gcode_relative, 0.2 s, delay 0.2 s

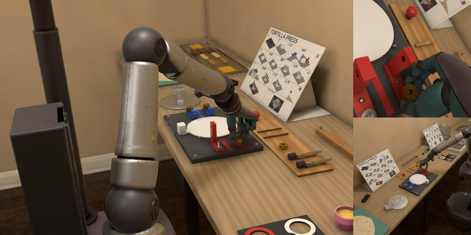R 466 401 50, -1 -1 -100, 81 58 -1, 24, tips 15 27 124, 24 66 125, 7 66 125, -10 40 66, -21 39 59. Base. Camera -12 -822 682, 20 90 -39, 97 -25 -7

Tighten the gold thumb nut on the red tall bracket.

G91 G1 X0.0 Y-0.7 Z-1.0 A0.0 B-0.1 C-10.8 S4.2
M100 (thumb) 2.5 24.0 -10.8
M100 (index) -2.0 -10.4 -3.9
M100 (middle) -0.6 -10.3 -5.2
M100 (ring) 0.0 0.0 -3.2
M100 (little) -0.1 -0.2 -1.3
